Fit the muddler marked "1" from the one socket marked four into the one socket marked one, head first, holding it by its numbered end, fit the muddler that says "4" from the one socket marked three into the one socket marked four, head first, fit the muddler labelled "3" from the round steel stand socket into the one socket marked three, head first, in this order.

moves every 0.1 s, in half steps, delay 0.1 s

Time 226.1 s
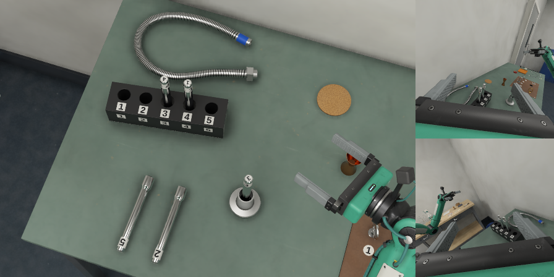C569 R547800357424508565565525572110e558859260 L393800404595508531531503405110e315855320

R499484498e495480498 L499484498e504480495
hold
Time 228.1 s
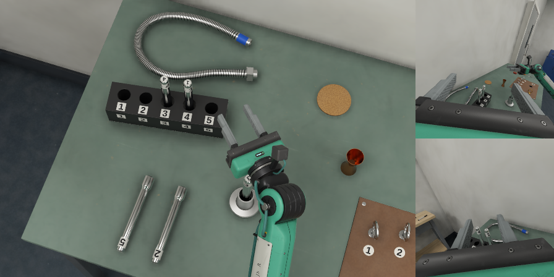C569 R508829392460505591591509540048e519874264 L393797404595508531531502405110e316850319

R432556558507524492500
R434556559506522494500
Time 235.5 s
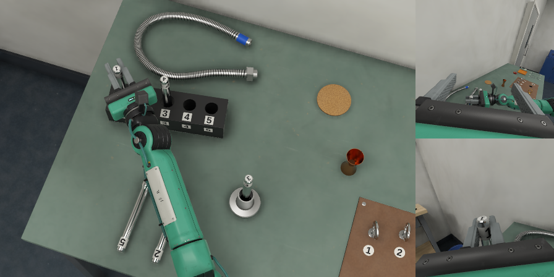C569 R439865438455499589589500545019e497869301 L393797404595508531531502405110e315851319

R504514498499500498500
hold
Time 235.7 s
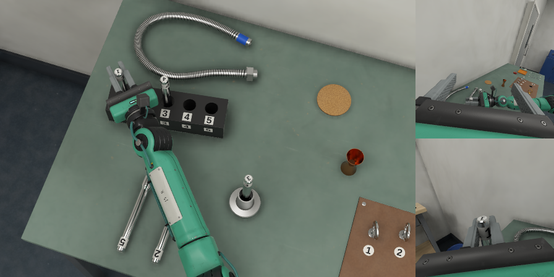C569 R439868438455499589589500545019e502868303 L393797404595508531531502405110e315851319

hold
hold
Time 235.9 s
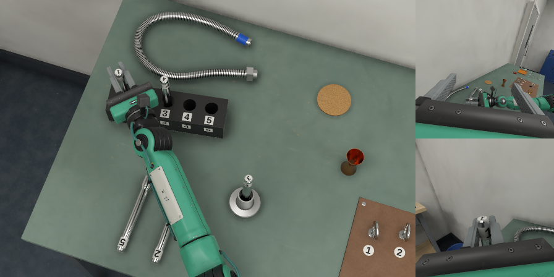C569 R439869438455500589589500545019e502867303 L392797404595508531531502405110e315851319

hold
R503500496500500500521
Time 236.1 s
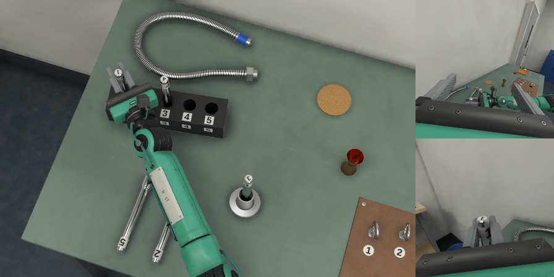C569 R439869438455500589589500545019e502867303 L392797404595508531531502405110e315851319

hold
hold
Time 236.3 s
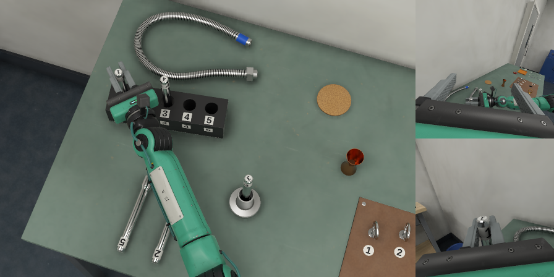C569 R439869438455500589589500545029e502867303 L392797404595508531531502405110e315851319

hold
hold
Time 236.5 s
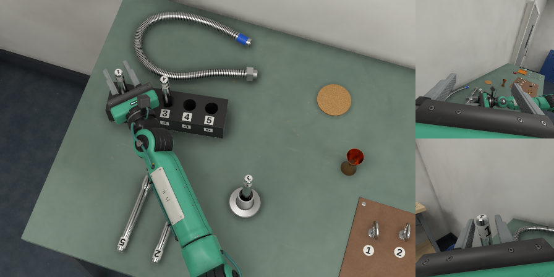C569 R439869438455500589589500545040e503867303 L393797404595508531531502405110e315851319

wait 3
R501496497
hold
hold
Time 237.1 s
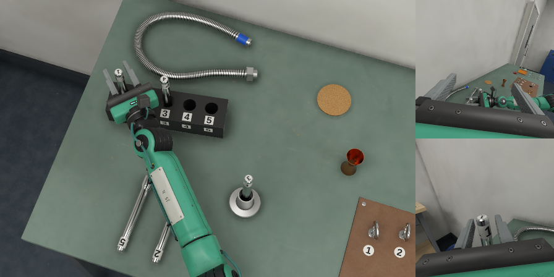C569 R439869438455500589589500545040e503867303 L393797404595508531531502405110e315851319

hold
R504482486
